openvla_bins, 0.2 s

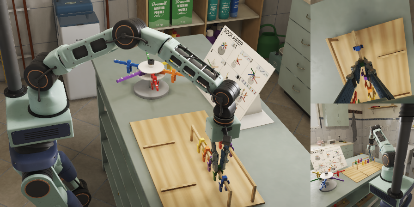R 212 202 1544, 0 83 56, -96 15 -22, 14. Base. Camera 1980, 0 -83 -55

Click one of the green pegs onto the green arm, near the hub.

128 103 112 128 128 128 0 128 128 128
